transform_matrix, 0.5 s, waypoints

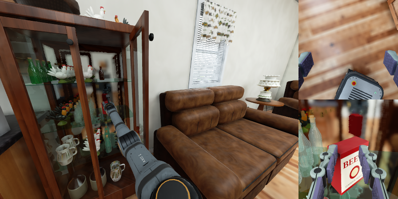R 731 -744 994, 78 -63 -2, -63 -78 0, 35. L 385 329 1002, 45 17 -88, 44 -89 6, 106. Camera 86 -88 1265, 33 -90 -27, -94 -35 0
right matrix: 0.010 -0.628 0.778 0.731 -0.012 -0.778 -0.628 -0.744 1.000 -0.003 -0.015 0.994; gripper: 0.035
left matrix: 0.773 0.443 0.454 0.385 0.415 -0.895 0.166 0.329 0.480 0.060 -0.875 1.002; gripper: 0.106

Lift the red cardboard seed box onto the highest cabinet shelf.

right matrix: 0.011 -0.635 0.772 0.725 -0.012 -0.773 -0.635 -0.747 1.000 -0.002 -0.017 0.994
left matrix: 0.772 0.443 0.456 0.385 0.415 -0.895 0.165 0.329 0.481 0.062 -0.875 1.002
